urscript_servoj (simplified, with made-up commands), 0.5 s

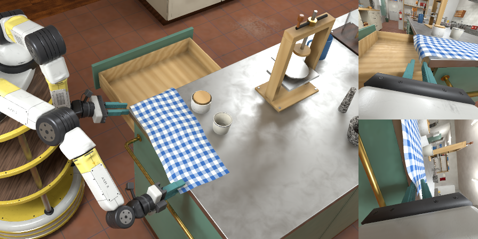R joints 15 79 -31 51 -73 -80 -37, 858 -255 860, 61 75 -25, 16 19 97, 18. L joints -44 66 -10 130 68 -73 7, 559 78 825, 80 51 -31, 51 -86 -6, 24. Camera 933 -1034 2163, -8 64 -77, 98 19 6
right: servoj([0.2660, 1.3798, -0.5353, 0.8867, -1.2701, -1.4031, -0.6517])
right: rq_move(213)
left: servoj([-0.7699, 1.1580, -0.1795, 2.2653, 1.1893, -1.2791, 0.1204])
left: rq_move(199)

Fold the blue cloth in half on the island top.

right: servoj([0.3060, 1.4260, -0.5387, 0.7766, -1.2763, -1.4000, -0.5997])
left: servoj([-0.7439, 1.1565, -0.2047, 2.2601, 1.1471, -1.2671, 0.1236])
